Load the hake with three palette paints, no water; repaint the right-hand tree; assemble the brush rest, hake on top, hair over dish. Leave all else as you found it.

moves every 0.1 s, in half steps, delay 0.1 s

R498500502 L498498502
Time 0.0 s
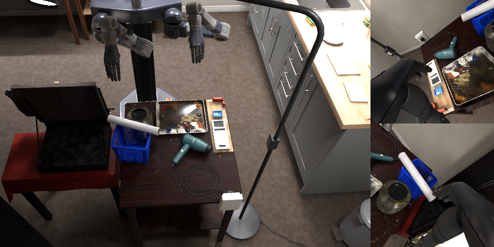C552 R419780551500600500515500401096t515488623i521606624m504606625r487607622l472604602e448788608 L517781589500600500485500599096t515512623i521394624m504394625r487393622l472396602e559784644

hold
Ri501500500r500489501l500498501
Ri502500500m501500500r500458494l502476507
R496498502m502500500r502436467l506446496
Rm502500500r503448447l507439468
Ri501500500r502476456l504462454
Rl502488463
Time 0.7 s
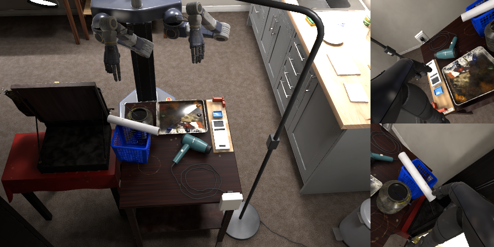C552 R419780551500600500515500401096t515488623i523606624m506606625r489543592l477551598e448787608 L517781589500600500485500599096t515512623i521394624m504394625r487393622l472396602e559784644

Rl500500483
Rr500501495l501500494
Rr500501496
Li501500500r500511501l500502501
Li502500500m501500500r500542494l502524507
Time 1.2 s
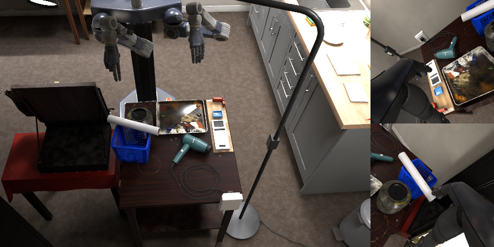C552 R419780551500600500515500401096t515488623i524605624m506606625r490540567l479539560e448787608 L517781589500600500485500599096t515512623i521394624m504394625r487393622l472396602e559784644

Lm502500500r502564467l506554496
Li502500500r503552448l507561468
Lr502524456l504538454
Ll502512463
Lr500500495l500500483
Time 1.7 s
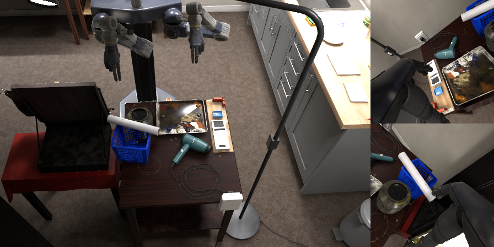C552 R419780551500600500515500401096t515488623i524605624m506606625r490540567l479539559e448787608 L517781589500600500485500599096t515512623i524395624m506394625r490461575l478461577e559784644

Lr500499495l501500494
Lr500500498 B496504496
Lr500500498 B487513486
Lr500500498 B477524474
Lr500500498 B471530469
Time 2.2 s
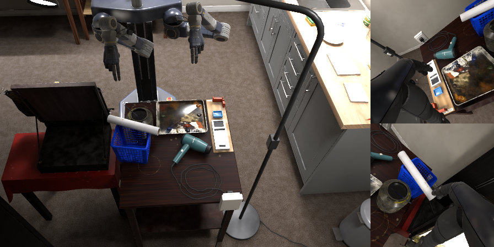C552 R418781555500600501512501401096t515488623i524605624m506606625r490540567l479539559e449787613 L516781589500600501488499599096t515512623i524395624m506394625r490460568l479461560e563784645

B473528472
B481519481
hold
hold
hold
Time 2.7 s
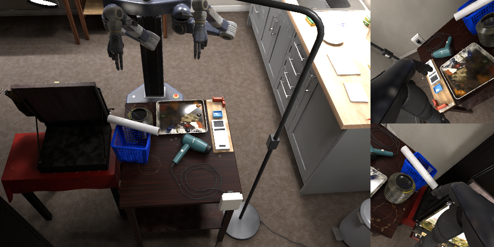C552 R420780570499600500505500400096t515488623i524605624m506606625r490540567l479539559e453787622 L521781597499600500495500600096t515512623i524395624m506394625r490460566l479461559e568783646

hold
hold
hold
hold
hold
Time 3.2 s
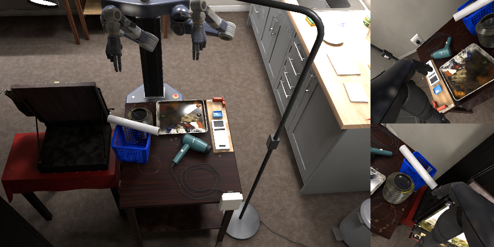C552 R419780569500600500505500400096t515488623i524605624m506606625r490540567l479539559e453787622 L520781596500600500495500600096t515512623i524395624m506394625r490460566l479461559e568784647

hold
hold
R492498504498500504500t500505501i500491501m500494500e502502504 L492500500494500500500e502502504
R482498504494500512500t500512501i500485501m500488500e506502508 L482502496488502500500e504500512
R468498505492502520500i500486500m500488500e508506510 L466506489478504498500e508498524
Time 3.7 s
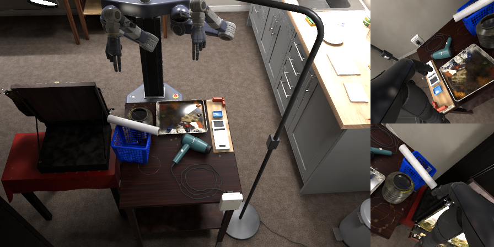C552 R418780568499600500505500400096t515489623i524603625m506605625r490540567l479539559e453787622 L519781595500600498495502600096t515512623i524395624m506394625r490460566l479461559e568784647

R456500505491502528500t500513500i500489500m500488500e510512514 L454510481470506499500e509492534
R448502505487502532500t500513500i500488500m500488500e514514522 L450512477468506499500e509488538
R448500503487502534500t500514500i500487500m500488500e517514526 L454512479468506499500e504496524
R448500503487502534500t500513500i500488500m500488500e510526514 L464510485474504501500e504510508
R448502503487502534500t500511500i500488500m500488500 L476506490484504500500
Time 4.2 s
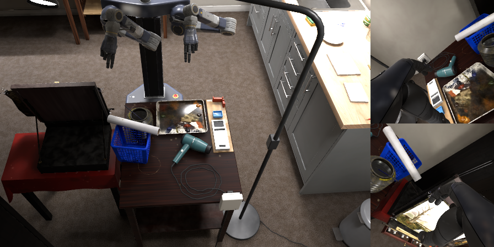C552 R406780569472596490505491401058t515509624i524580625m506585625r490540567l479539559e456790627 L508784589501596473500527596096t515512623i524395624m506394625r490460566l479461559e570782654

R448504503487502534500t500510500i500488500m500488500 L488502496492502500500
R448504503487502534500t500509500i500495500m500488500 L494500500
R448502505489502534500t500509500i500495500m500495500
R446502505489502534500t500503500m500495500
R446504503487502534500t500503500m500497500e474570487
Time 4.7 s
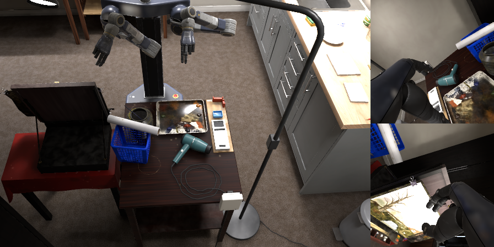C552 R391781569443580480508481402028t515525624i524567625m506568625r490540567l479539559e455804625 L505785587500594465501535594096t515512623i524395624m506394625r490460566l479461559e570783654

R448504503487502534500t500502499i500498499m500498499r500500499e472570491
R448504503487502532500t501513497i499493498m500494498r500500497l500500498
R446506503487502532500t500503500i500498500m500498500r500500499l500501500
R444506503487502534500t501509498i499496499m500495499r500500498l500500499
R446504503487502534500t499495502i501504501m500502501r500500501l500500501
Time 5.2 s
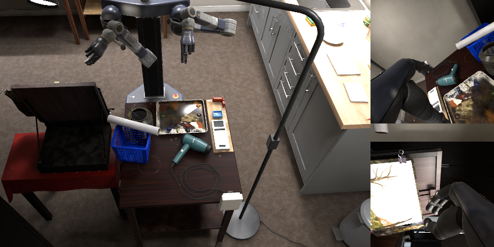C552 R375781569420554473514472405012t516534623i523560624m506562624r490540565l479539558e447822624 L505785587500594466501534594096t515512623i524395624m506394625r490460566l479461559e570783654

R446506503487502534500
R444506501487502534500
R444506501487502532500
R444506503489502532500
R444506503489502534500
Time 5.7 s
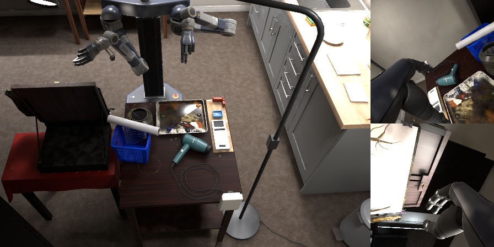C552 R360781568407521470522466409019t515530625i524564625m506564625r490540566l478539559e432842626 L505785587500594466501534594096t515512623i524395624m506394625r490460566l479461559e570783654

R444506501487502534500
R444506501487502534500
R444506501487502534500
R442506501487502534500
R442504501487502534500
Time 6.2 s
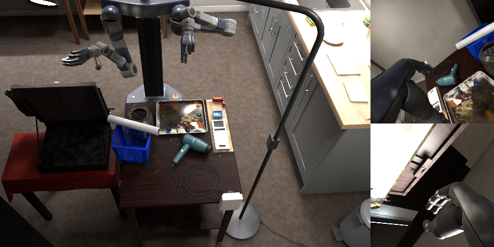C552 R345781569405487471532464412020t515529625i524564625m506564625r490540566l478539559e412859637 L505785587500594466501534594096t515512623i524395624m506394625r490460566l479461559e570783654

R446504501487500532500
R448504501489500530500
R460504503490502524500
R474504503492502514500
R488502502496500506500
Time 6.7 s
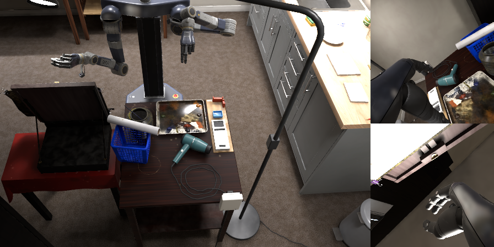C552 R331781569413457476540465415020t515529625i524564625m506564625r490540566l478539559e395866648 L505785587500594466501534594096t515512623i524395624m506394625r490460566l479461559e570783654

R496498502
hold
hold
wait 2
R498498504
L498498504
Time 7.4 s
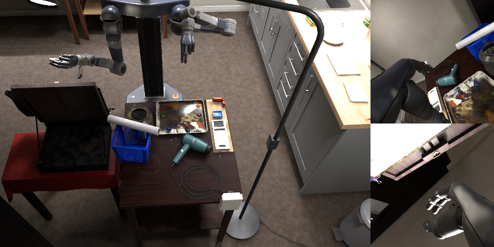C552 R330781569414454477541465416020t515529625i524564625m506564625r490540566l478539559e393866650 L505785587500594466501534594096t515512623i524395624m506394625r490460566l479461559e570783654

hold
hold
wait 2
R496502500500498498500
R494506494500494490500
R490512488502488484500
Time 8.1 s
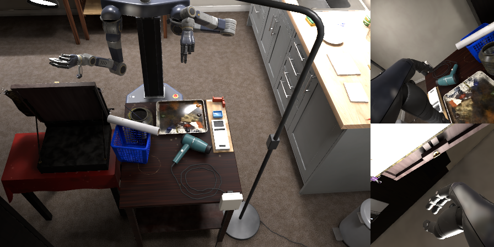C552 R329782569414455476542465416020t515529625i524564625m506564625r490540566l478539559e392866650 L505785587500594466501534594096t515512623i524395624m506394625r490460566l479461559e570783654

R488516484502482478500
R486522480501480472500e480496492
R487526474501476466500e476496492
R489530472503472460500e472494493
R491536472505470456500e466494493
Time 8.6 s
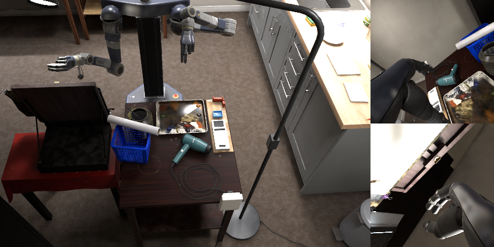C552 R326789561411480458546454424020t515529625i524564625m506564625r490540566l478539559e386865647 L504785587500594466501534594096t515512623i524395624m506394625r490460566l479461559e570783654

R495540474507470454500e462494497
R500544476509468452500e458494501
R506548480513468450500e454492503
R510558486519470446500e452492509
R516566494523472444500e452492515
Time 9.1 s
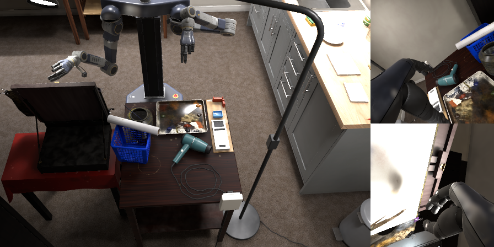C552 R326802554426519436544441432020t515529625i524564625m506564625r490540566l478539559e377864648 L504785587500594466501534594096t515512623i524395624m506394625r490460566l479461559e570783654

R520572504527474443500e454492519
R520576514531478443500e456490523
R521576526533484445500e459490527
R521572534533488449500e463490529
R519566540533490453500e465490529
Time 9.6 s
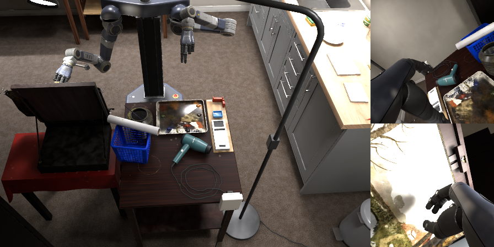C552 R334826557468571437524442422020t515529625i524564625m506564625r490540566l478539559e363861655 L504785587500594466501534594096t515512623i524395624m506394625r490460566l479461559e570783654

R517556542533494459500e469488527
R515548542529498465500e476490524
R511538538523498472500e482492522
R509530532520498478500e484494516
R506518522514500486500e488496510
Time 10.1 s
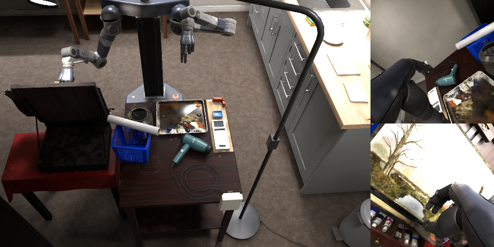C552 R339841568499591458510459410020t515529625i524564625m506564625r490540566l478539559e358859662 L504785587500594466501534594096t515512623i524395624m506394625r490460566l479461559e570783654

R502508512506500494500
R500500504502500498500
hold
hold
hold
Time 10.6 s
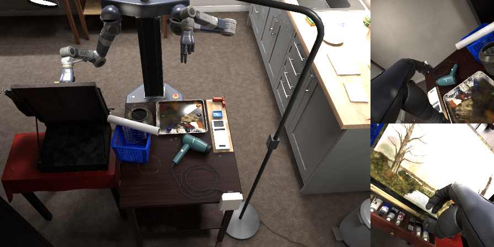C552 R340843570503593463508463408020t515529625i524564625m506564625r490540566l478539559e357859663 L504785587500594466501534594096t515512623i524395624m506394625r490460566l479461559e570783654

R500508492
R502518480
R501534464
R501546452
R501552454
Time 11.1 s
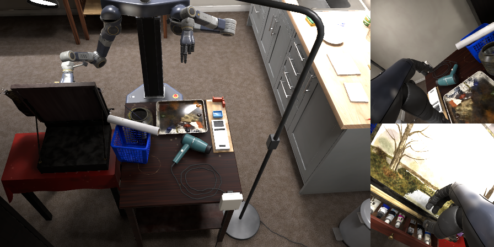C552 R340849564503593463508463408020t515529625i524564625m506564625r490540566l478539559e358859662 L504785587500594466501534594096t515512623i524395624m506394625r490460566l479461559e570783654

R501548466
R502538480
R502530490
R502524492
R500520494
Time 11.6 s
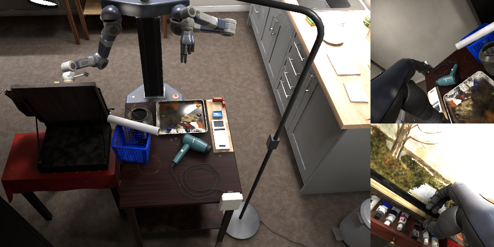C552 R340861556503593463508463408020t515529625i524564625m506564625r490540566l478539559e361861660 L504785587500594466501534594096t515512623i524395624m506394625r490460566l479461559e570783654

R500518496
R500514496
R500506498
hold
hold
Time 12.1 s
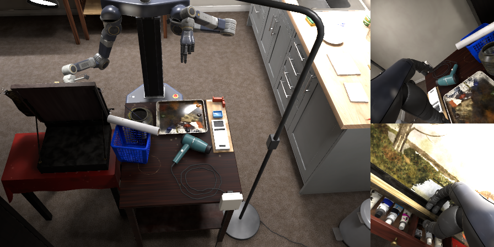C552 R340864555503593463508463408020t515529625i524564625m506564625r490540566l478539559e362861660 L504785587500594466501534594096t515512623i524395624m506394625r490460566l479461559e570783654

hold
hold
R500502502500502500500
R500504502
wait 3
Rm501500500
hold
hold
R502498502t500507499i500495500m500496500
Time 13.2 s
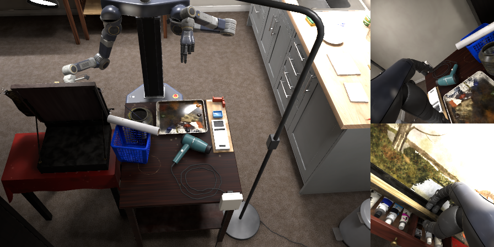C552 R340864555503593462507462408020t515529625i524564625m507565625r490540566l478539559e363862660 L504785587500594466501534594096t515512623i524395624m506394625r490460566l479461559e570783654

R502496502
R500496502t500506500i500495500m500495500
Rt500504500i500495500m500495500
Rt500498500i500495500m500495500
Rt500502499i499499499m499499499
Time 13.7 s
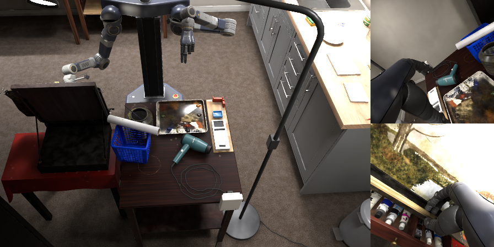C552 R340864555503593463507463408010t515534625i524559626m507561626r490540566l478539559e363861660 L504785587500594466501534594096t515512623i524395624m506394625r490460566l479461559e570783654

Rt501508498i499498499m499497498r500500499
Rt502515495i499497498m499496497r500500497l501500497
Rt502516495i499494498m500494498
Rr500500497
Rt501513496m500494498r500500497l501501498
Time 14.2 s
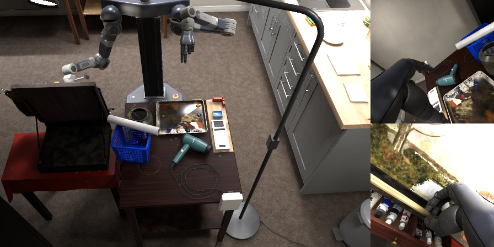C552 R340864555503593463507463408007t515537624i524558625m506560625r490540563l479539557e363861660 L504785587500594466501534594096t515512623i524395624m506394625r490460566l479461559e570783654

R500496500l501501498
R500484504r500500497l500500498
R500470510r500500497l500500498e486492502
R498460524
R497456536r500501497l500501498
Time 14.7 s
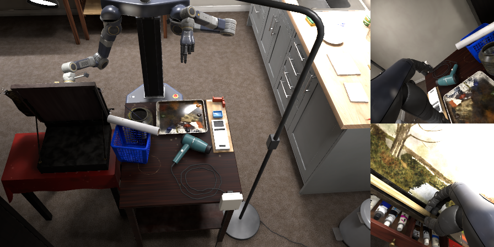C552 R340860556503593463507463407007t515536624i524557625m507559625r490540559l479540554e361861660 L504785587500594466501534594096t515512623i524395624m506394625r490460566l479461559e570783654

R497462538
R499472530
R498484518r500501499l500501499
hold
hold
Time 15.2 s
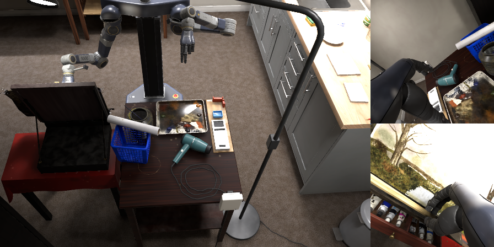C552 R340852564503593463507463408007t515536624i524557625m507559625r490541557l478541552e360860662 L504785587500594466501534594096t515512623i524395624m506394625r490460566l479461559e570783654

Rr499501499
hold
hold
Rt500513495r500501500l501499502
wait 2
Rt501513496
Rl501499501
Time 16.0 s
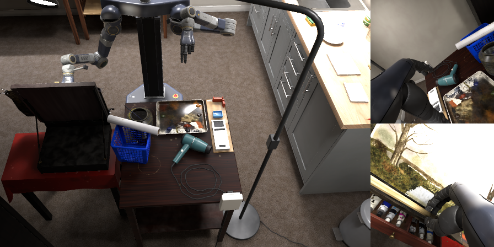C552 R340852563503593463507463408007t514536624i524557625m507560625r490543557l479541553e360860662 L504785587500594466501534594096t515512623i524395624m506394625r490460566l479461559e570783654

hold
hold
hold
hold
R516496502502500496500
R534492503502500490500
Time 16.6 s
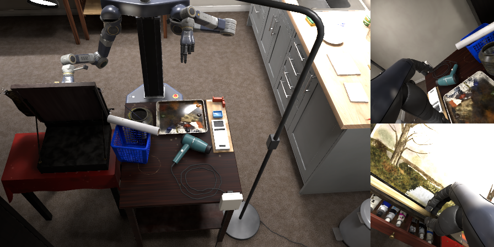C552 R340852563503593463507463407007t514536624i524557625m507560625r490543557l479540553e360860662 L504785587500594466501534594096t515512623i524395624m506394625r490460566l479461559e570783654

R560486505502502484500
R580482506502502478500
R592478508501502474500
R596478508503502472500e520510500
R598478508503502472500e520508500
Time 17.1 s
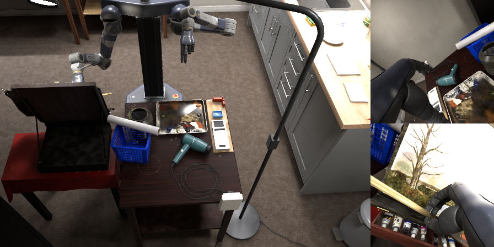C552 R361848565521591464498464407007t514536624i524557625m507560625r490543557l479540553e366862661 L504785587500594466501534594096t515512623i524395624m506394625r490460566l479461559e570783654

R596480508503502472500e524508498
R598480508503502472500e526508497
R598480506501502472500e526508497
R596480506501502472500
R596480508503502470500
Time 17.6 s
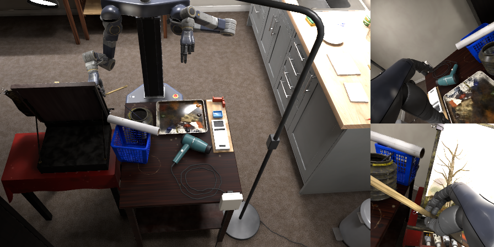C552 R389842566543583466487469406007t514536624i524557625m507560625r490543557l479540553e372865661 L504785587500594466501534594096t515512623i524395624m506394625r490460566l479461559e570783654

R596480508503502472500
R596482508501500472500
R598484508501498472500
R598486506503498474500
R598490506504496476500
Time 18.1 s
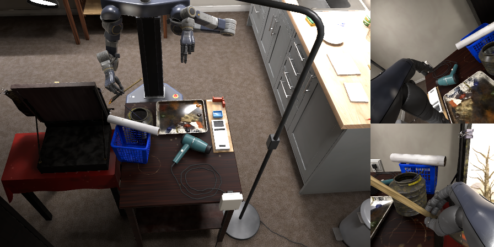C552 R418837568564570468479476405007t514536624i524557625m507560625r490543557l479540553e379866661 L505785587500594466501534594096t515512623i524395624m506394625r490460566l479461559e570783654

R598494506504494478500
R598496506504492478500e496498482
R598498506504492480500e494496476
R598498506504492480500
R600496506504492478500
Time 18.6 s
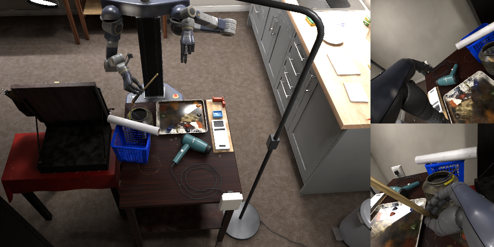C552 R446835569579556476481484403007t514536624i524557625m507560625r490543557l479540553e380866656 L505785587500594466501534594096t515512623i524395624m506394625r490460566l479461559e570783654

R598496506504492478500
R598498506504492480500
R598498506506492480500
R598498506506492478500
R598498506504492478500e523486456
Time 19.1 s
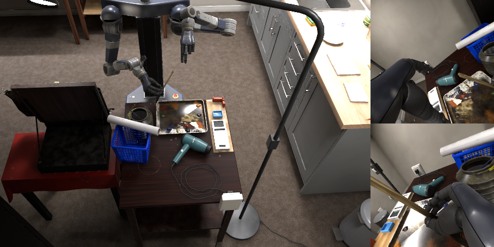C552 R475834571590540485487492401007t514536624i524557625m507560625r490543557l479540553e383864645 L505785587500594466501534594096t515512623i524395624m506394625r490460566l479461559e570783654

R598496506504492478500e527484453
R598496504504492478500
R598498504504492478500
R598498504504492480500
R598498504504492480500
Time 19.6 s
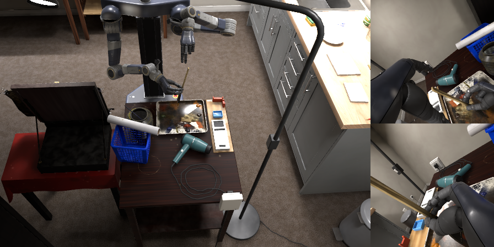C552 R507833573598520495496498400007t514536624i524557625m507560625r490543557l479540553e395860632 L505785587500594466501534594096t515512623i524395624m506394625r490460566l479461559e570783654

R596498504504494480500e564482479
R588498502504494480500
R564498503504496484500
R538498501504498492500
R516496500502500496500
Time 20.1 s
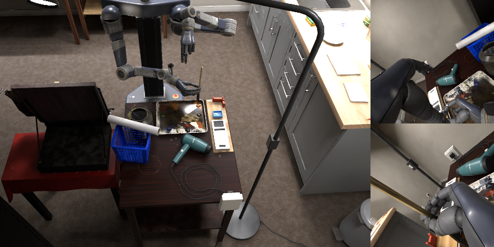C552 R528833574600505501501502400007t514536624i524557625m507560625r490543557l479540553e408856630 L505785587500594466501534594096t515512623i524395624m506394625r490460566l479461559e570783654

hold
hold
hold
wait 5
R496498500
hold
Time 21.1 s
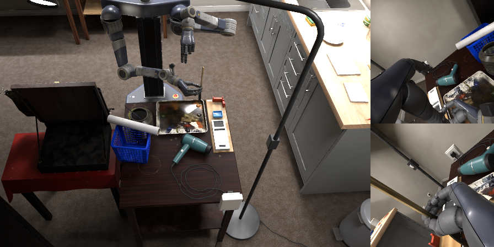C552 R529832574600504501501502400007t514536624i524557625m507560625r490543557l479540553e411856630 L505785587500594466501534594096t515512623i524395624m506394625r490460566l479461559e570783654

hold
hold
R498512502498500498500
R498526502
R498532504
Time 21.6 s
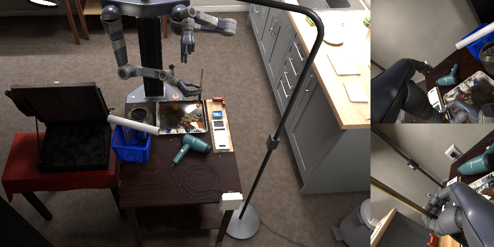C552 R529834574600504501501501400007t514536624i524557625m507560625r490543557l479540553e411856631 L505785587500594466501534594096t515512623i524395624m506394625r490460566l479461559e570783654

R498528504498500498500
R496522504
R496514502500500498500
hold
hold
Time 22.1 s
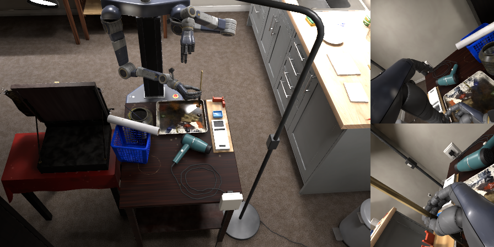C552 R529840574600502501501501400007t515536624i524557625m507560625r490543557l479540553e411859636 L505785587500594466501534594096t515512623i524395624m506394625r490460566l479461559e570783654

hold
hold
hold
hold
hold
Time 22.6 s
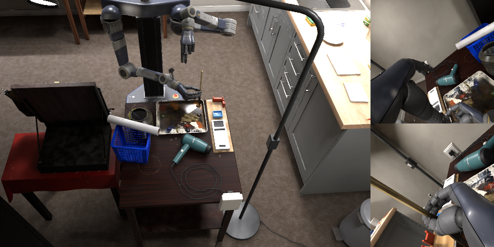C552 R529840574600502501501501400007t515536624i524557625m507560625r490543557l479540553e411859636 L505785587500594466501534594096t515512623i524395624m506394625r490460566l479461559e570783654

R498484500
R500468492
R503468458
R507480424500498500500
R506490406 L498498502
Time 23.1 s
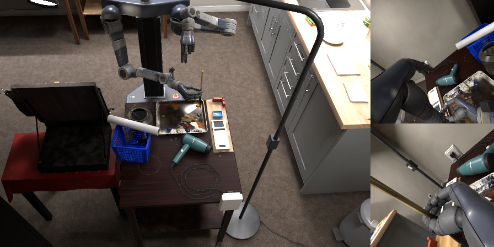C552 R530835567600502501501501400007t514536624i524557625m507560625r490543557l479540553e412856631 L505785587500594465501535594096t515512623i524395624m506394625r490460566l479461559e570783654

R504500406502500502500
R501514440
R500526478
R500526498
R498516502
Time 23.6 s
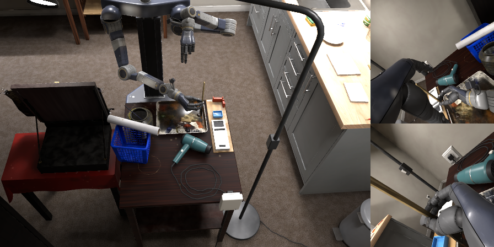C552 R531839551600503502502502400007t514536624i524557625m507560625r490543557l479540553e415846618 L505785587500594466501534594096t515512623i524395624m506394625r490460566l479461559e570783654

R498508504
hold
hold
hold
hold
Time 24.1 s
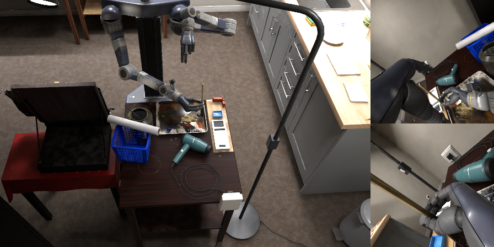C552 R531841551600503502502502400007t515536624i524557625m507560625r490543557l479540553e415847620 L505785587500594466501534594096t515512623i524395624m506394625r490460566l479461559e570783654

hold
hold
R498482500
R492466496
R460464481
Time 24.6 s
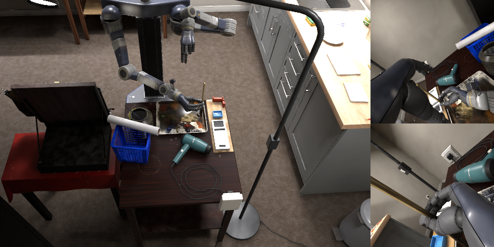C552 R531838551600503502502502400007t514536624i524557625m507560625r490543557l479540553e415846619 L505785587500594466501534594096t515512623i524395624m506394625r490460566l479461559e570783654

R427476463498500498500
R409490454
R413498456
R443514471
R476528488
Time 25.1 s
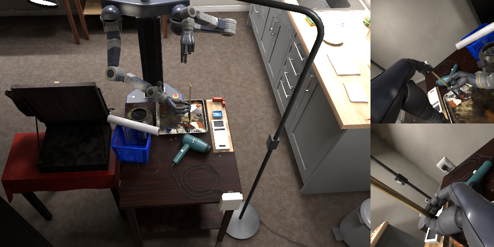C552 R511836540600503501501501400007t514536624i524557625m507560625r490543557l479540553e395841609 L504785587500594466502534594096t515512623i524395624m506394625r490460566l479461559e570783654

R494526498
R498516502
R498508502
hold
hold
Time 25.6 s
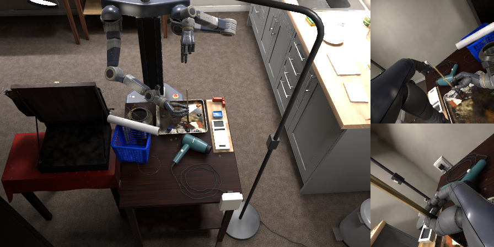C552 R510841539600502502502501400007t514536624i524557625m507560625r490543557l479540553e396842610 L505785587500594466501534594096t515512623i524395624m506394625r490460566l479461559e570783654

R498498502
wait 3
R496490502
R496480500
R494476500
R494478502
